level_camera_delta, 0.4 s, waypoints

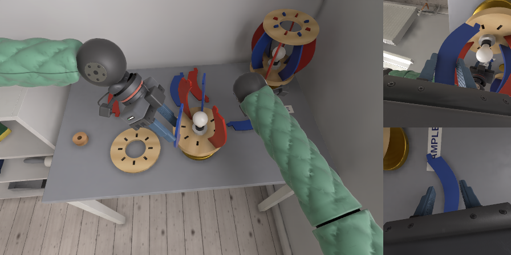R 233 627 422, 38 90 23, 37 8 -93, 49. L -45 452 259, 59 76 -26, 19 18 97, 39. Base. Camera 697, 0 86 51, 100 0 0

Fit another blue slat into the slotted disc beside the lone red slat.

R499525502495494490500 L548515508492492490494 B500500500
